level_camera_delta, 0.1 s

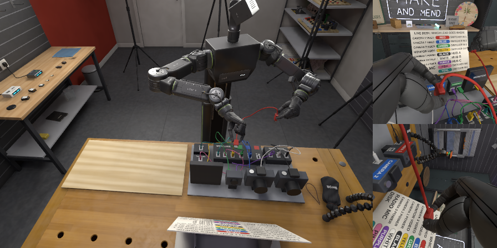R 186 631 578, -12 66 -74, 97 -9 -24, 7, tips 12 25 104, 13 52 105, 5 38 52, -8 36 47, -18 36 43. L 392 616 709, -73 69 0, 8 8 99, 8, tips 13 -25 104, 13 -54 105, 5 -38 53, -9 -36 47, -18 -35 43. Base. Camera 925, -2 68 74, 100 4 0

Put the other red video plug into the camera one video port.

R504511506500495500493t504520493i503482493m500500500r500500500l500500500 L495521496501500499492t501493498i501507498m500500500r500500500l500500500 B500500500
